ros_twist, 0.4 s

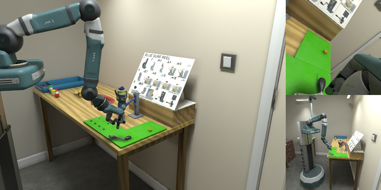R 482 56 890, 7 0 -100, 99 10 7, 0, tips 21 44 81, 17 47 124, 6 44 75. Base. Camera 419 -990 1391, 17 94 -30, 98 -18 0

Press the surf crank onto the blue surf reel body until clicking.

twist: {linear: {x: -0.097, y: 0.005, z: -0.106}, angular: {x: 0.02, y: -0.03, z: 0.03}}
gripper: {position: 0.000}
thumb: {thumb_x: 0.000, thumb_y: 0.000, thumb_z: 0.000}
index: {index_x: 0.000, index_y: 0.000, index_z: 0.000}
middle: {middle_x: 0.000, middle_y: 0.000, middle_z: 0.000}
cmd_vel: {linear: {x: 0.000, y: 0.000}, angular: {z: 0.000}}
